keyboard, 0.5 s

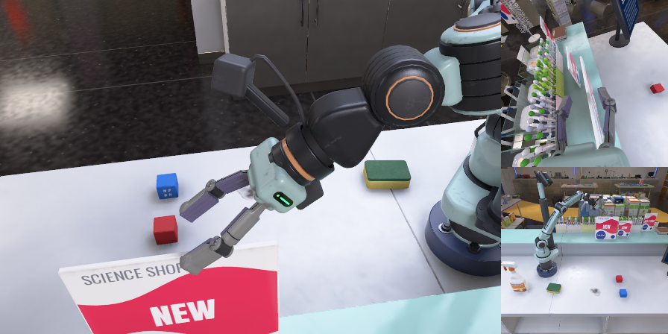R -61 293 252, -78 62 -10, -12 0 99, 46. Camera 721, -3 66 75, 100 5 0

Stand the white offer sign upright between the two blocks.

> a26 f39 s3
